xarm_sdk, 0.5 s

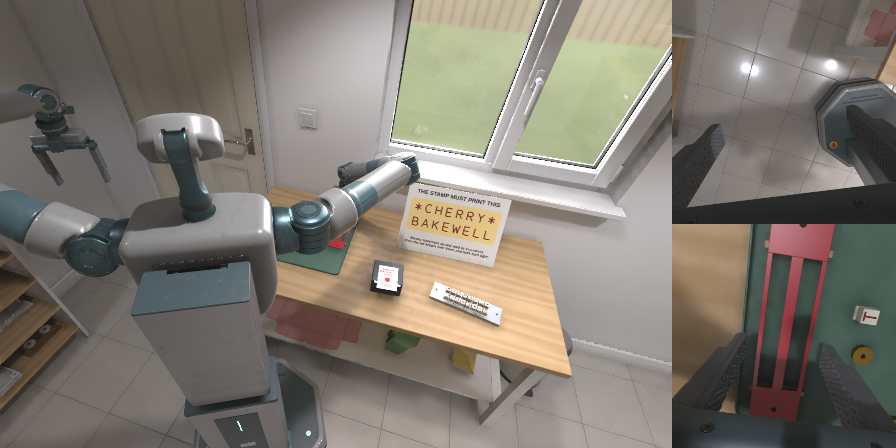R 599 -461 70, -1 0 -100, 44 90 0, 76. L 476 440 457, 0 0 -100, 0 -100 0, 128. Base. Camera -543 -174 1112, 72 -16 -67, -18 -98 4
right.set_servo_cartesian([599.1, -460.9, 69.6, -179.8, -0.3, 153.6])
right.set_gripper_position(507)
left.set_servo_cartesian([475.6, 440.4, 456.6, 180.0, 0.1, 0.0])
left.set_gripper_position(850)
base.move(0.0, 0.0, 0.0)

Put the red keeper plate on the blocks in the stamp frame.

right.set_servo_cartesian([600.2, -459.5, 62.4, -180.1, 0.0, 153.7])
left.set_servo_cartesian([474.5, 439.6, 456.7, 180.0, 0.0, 0.0])
base.move(0.0, -0.1, 0.0)
